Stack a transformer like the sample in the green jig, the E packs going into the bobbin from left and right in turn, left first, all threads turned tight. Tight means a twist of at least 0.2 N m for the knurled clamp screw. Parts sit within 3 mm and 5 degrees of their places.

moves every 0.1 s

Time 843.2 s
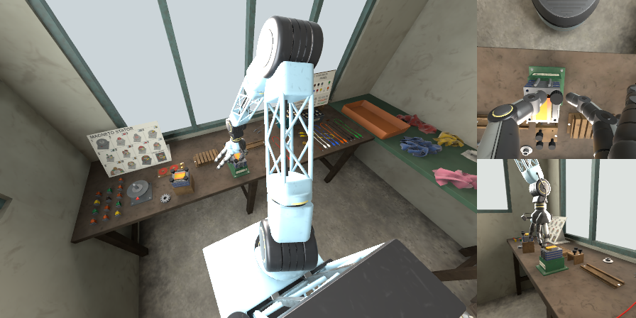C549 R501692414499600500407499464035t500470676i530624657m500528678r470623659e533528355

R500496500
R500490502
R500484505
R499483514m500501500
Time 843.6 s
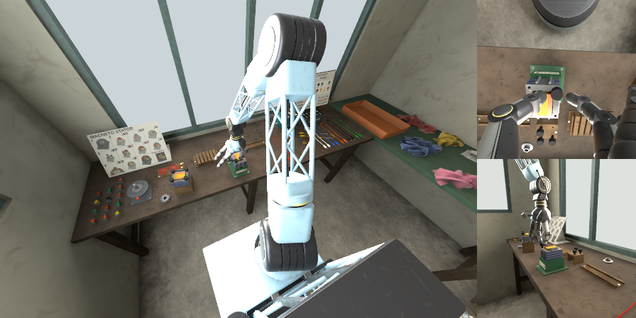C549 R501688414499600500407499464035t500470676i530624657m500528678r470624657e534526353

R497486526
R495493537
R493500547
R493504552
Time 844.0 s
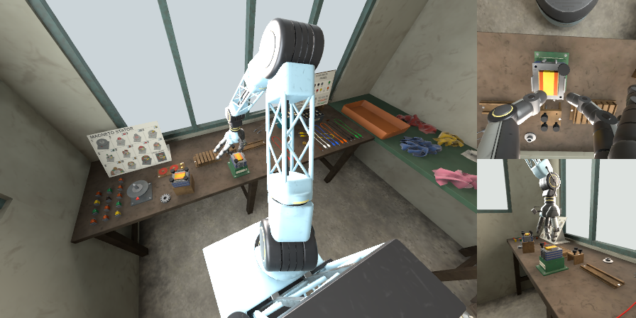C549 R499685429499600500407499464036t500470676i530624657m500529678r470624657e535530358

R493505554501500499500
R494505552
R493506550
R495510544
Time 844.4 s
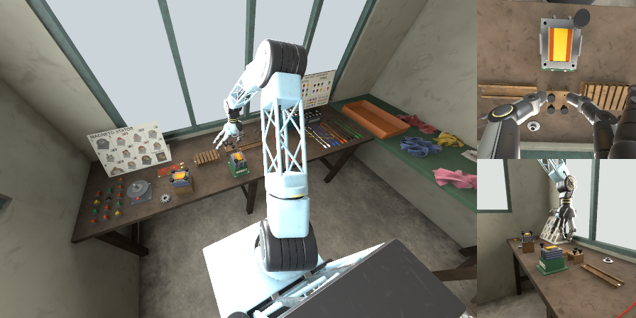C549 R497687451500600499407499464036t500470676i530624657m500529678r470624657e533542370

R496515534
R497520522
R498525510
R499524503
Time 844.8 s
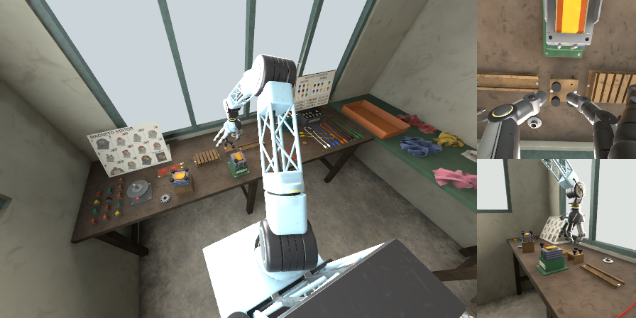C549 R496695461500600500407499464036t500470676i530624657m500529678r470624657e531553378

R500517500
R500508500
R501503499
hold
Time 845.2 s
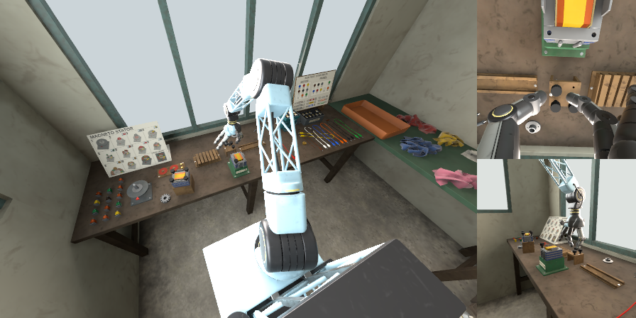C549 R495700461500600500407500464036t500470676i530624657m500529678r470624657e531555380

R500500500
hold
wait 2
R500502500
R500504500
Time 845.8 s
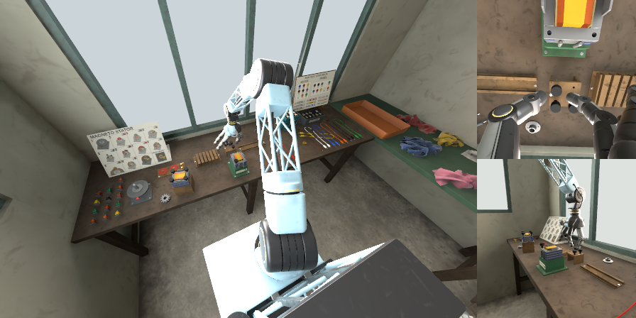C549 R495700462500600500407500464036t500470676i530624657m500529678r470624657e531555380

R500508500
R500510500
R500512500
R500512500
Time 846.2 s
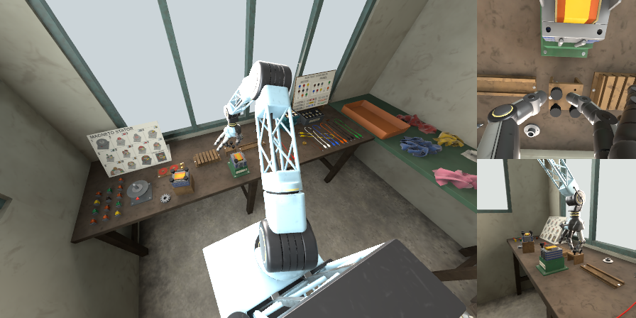C549 R496704462500600500407500464036t500470676i530624657m500529678r470624657e530558382

R500509499
R500506499
hold
hold
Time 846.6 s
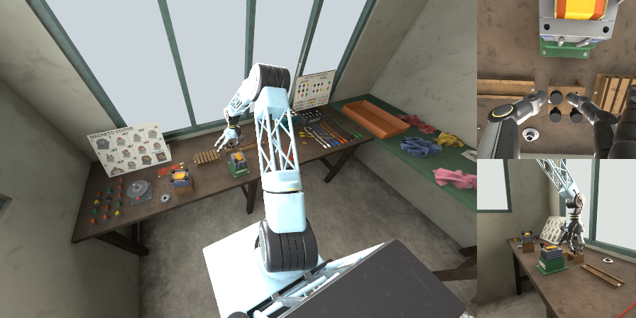C549 R496707461500600500407500464036t500470676i530624657m500529678r470624657e530559383

Rt500502500m500498500
Rt500505500m500495500
hold
Rt500505500m500495500
Rt500505500m500495500
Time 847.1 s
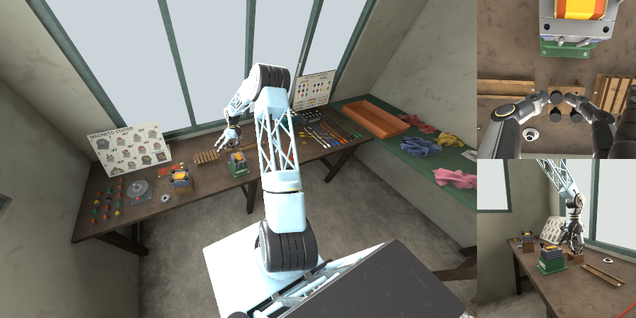C549 R496707461500600500407500464027t500474676i530624657m500524678r470624657e530559383

Rt500505500m500495500
Rt500501500m500498499
Rt500504498i500497503m500492497r500497503
Rt500508497i500493506m500486495r500493506
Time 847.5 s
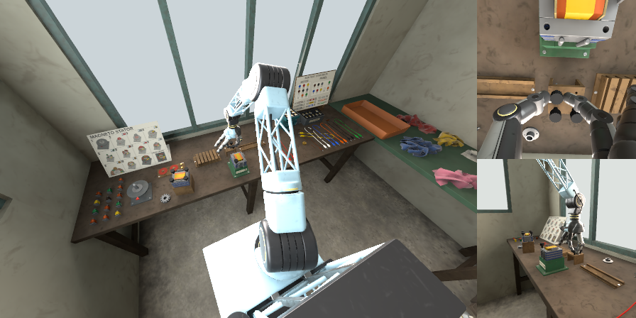C549 R496707461500600500407500464022t500476676i530624657m500522678r470624657e530559383

Rt500510496m500484494
Rt500510497i500492506r500492506
Ri500492506r500492506
Ri500492506r500492506
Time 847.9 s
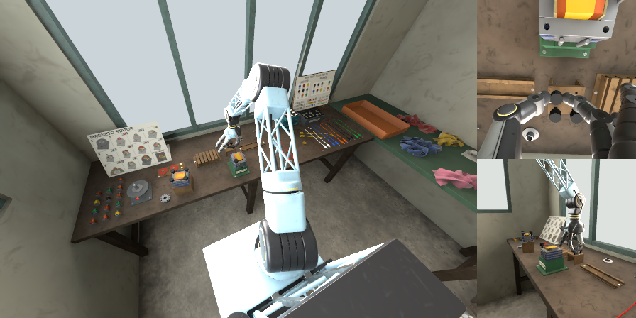C549 R496707461500600500407500464020t500477675i530615665m500520678r470615665e530559383

Ri500492505r500492505
Ri500492505r500492505
Ri500492505r500492505
R500499500i500492505r500492505
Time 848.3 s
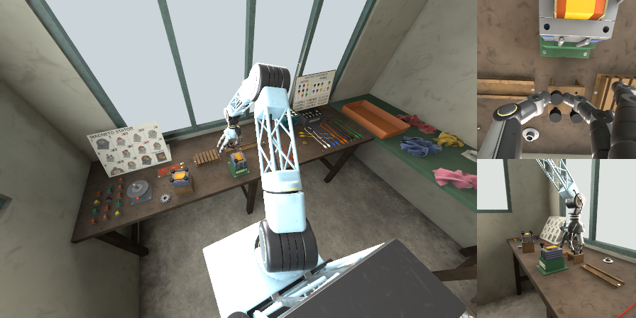C549 R496707461500600500407500464020t500477675i530606671m500520678r470606671e530559383

R500497500i500493504r500493504
R500493500
R500489500
R500483500
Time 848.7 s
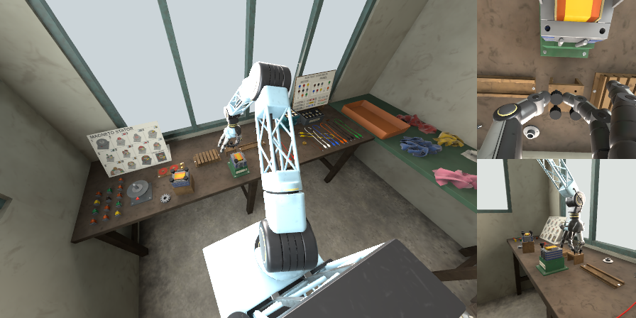C549 R496705461500600500407500464020t500477675i530599675m500520678r470599675e530558382

R500478500i500498501r500498501
R500473499
R501470498
R502465496
